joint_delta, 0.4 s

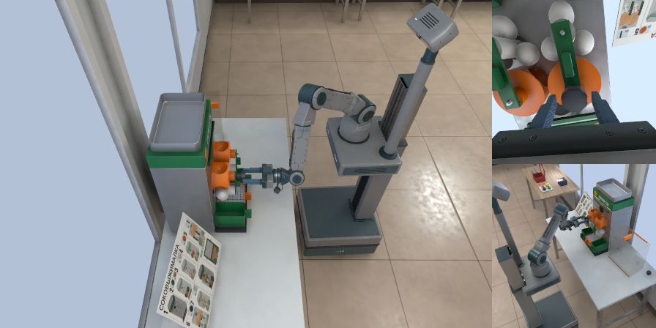R joints -25 52 23 109 40 -86 158, 634 315 318, 100 -6 0, 6 99 10, 56. Torso joints 598. Base. Camera 662 1308 1547, -2 -65 -76, -100 4 -1

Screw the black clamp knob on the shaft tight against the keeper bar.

R422478398501536547099500 B500500500
